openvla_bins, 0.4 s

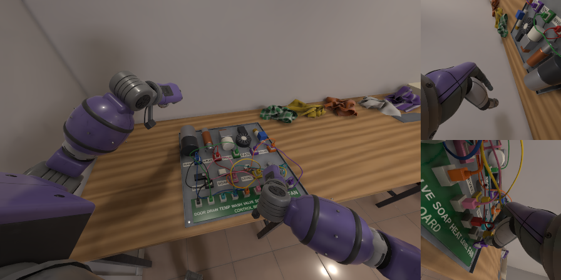R 277 163 552, 75 34 57, -20 -70 68, 4, tips 15 32 125, 16 59 125, 7 44 66, -10 42 59. L -161 -142 547, -36 2 93, -83 44 -34, 13, tips 15 -27 125, 15 -67 125, 7 -43 74, -10 -40 66. Base. Head 18 46. Camera 1414, 0 -70 -72

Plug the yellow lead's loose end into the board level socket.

128 132 131 130 125 128 0 128 128 128 128 128 128 128 128 128 128 128 128 128 128 128 128 128 128 34 128 128 128 128 128 128 128 128 128 128 128 128 128 128 128 128 128
